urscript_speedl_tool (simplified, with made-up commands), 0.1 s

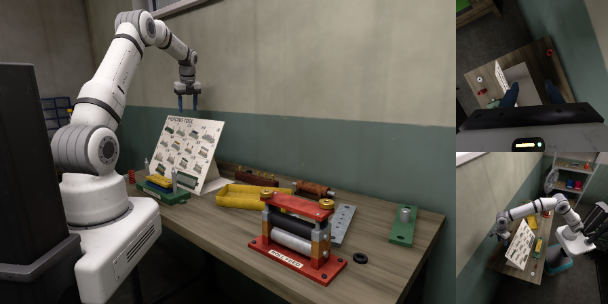R -190 123 1301, -11 97 23, 91 0 42, 56. Base. Camera 402, -1 25 97, 100 5 0

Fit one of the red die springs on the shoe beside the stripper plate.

speedl(in_tool([0.066, 0.110, 0.199, -0.13, 0.18, 0.35]), a=5)
rq_move(126)
set_base([0.000, 0.000, 0.00])
